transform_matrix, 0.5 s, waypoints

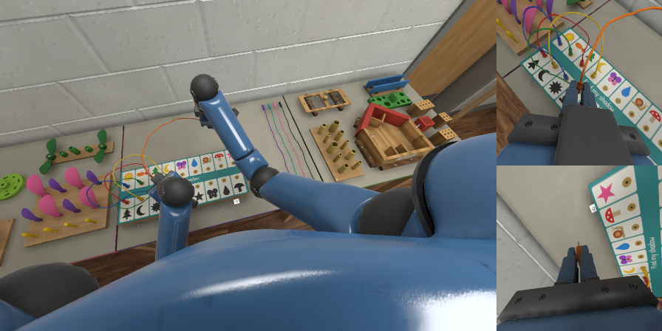R 591 31 193, 27 5 -96, -94 24 -25, 10. L 385 235 170, 49 49 -72, 65 -76 -7, 11. Base. Camera 93 -13 768, 45 -9 -89, -20 -98 0
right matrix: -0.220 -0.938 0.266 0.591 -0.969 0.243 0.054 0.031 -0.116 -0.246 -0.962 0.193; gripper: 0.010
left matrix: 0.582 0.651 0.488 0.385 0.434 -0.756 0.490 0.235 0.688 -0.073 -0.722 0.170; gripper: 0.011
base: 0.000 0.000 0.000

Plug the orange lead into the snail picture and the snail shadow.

right matrix: -0.120 -0.986 0.116 0.489 -0.884 0.159 0.439 0.072 -0.451 -0.050 -0.891 0.137; gripper: 0.000
left matrix: 0.418 0.673 0.610 0.369 0.353 -0.740 0.573 0.240 0.837 -0.025 -0.547 0.110; gripper: 0.000
